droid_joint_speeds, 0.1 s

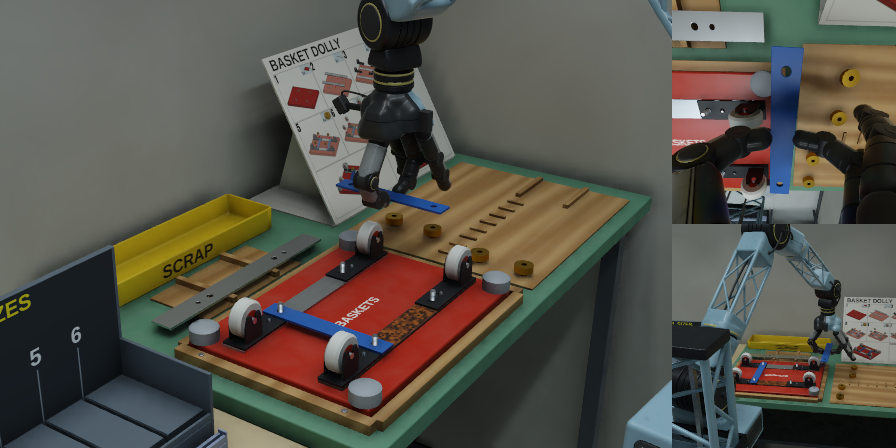R joints 11 39 -5 92 4 50 68, 757 -188 101, -1 0 -100, 8 -100 0, 22, tips 0 -26 157, 30 94 177, 0 20 160, -30 108 170. Torso joints 468. Base. Camera -116 961 695, 60 -69 -40, -76 -65 1

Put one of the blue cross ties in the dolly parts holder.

[0.16, 0.41, -0.04, -0.52, 0.06, 0.07, -0.09, 0.95, 0.000, 0.000, 0.000, 0.000, 0.000, 0.000, 0.000, 0.000, 0.000, 0.000, 0.000, 0.000, -0.001, 0.000, 0.000, 0.00]
